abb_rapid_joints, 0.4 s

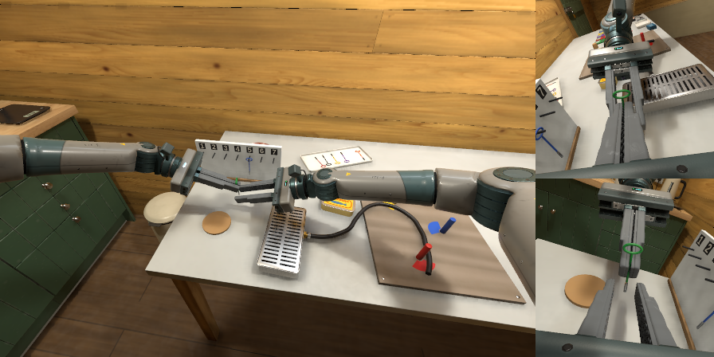R joints 81 23 -106 93 -16 12 -99, 617 161 88, 7 94 -33, 98 -1 18, 30. L joints 95 56 -120 95 -3 44 -118, 612 174 121, 6 -93 -36, -98 1 -18, 1. Torso joints 645. Base. Camera 140 13 579, 75 10 -66, 14 -99 0
T_ROB_R: MoveAbsJ [81.0,22.9,-105.6,93.1,-16.4,12.2,-98.6], vmax, fine, tool0;
T_ROB_R: g_MoveTo 29.9;
T_ROB_L: MoveAbsJ [94.8,55.6,-120.2,95.2,-2.9,43.6,-118.1], vmax, fine, tool0;
T_ROB_L: g_MoveTo 1.4;
Set_torso [645.5];
Set_base [0.0,0.0,0.0];

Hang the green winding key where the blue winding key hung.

T_ROB_R: MoveAbsJ [82.6,30.4,-105.8,98.8,-17.4,14.1,-98.2], vmax, fine, tool0;
T_ROB_L: MoveAbsJ [90.3,63.0,-115.6,105.5,2.9,20.9,-117.0], vmax, fine, tool0;
T_ROB_L: g_MoveTo 0.4;
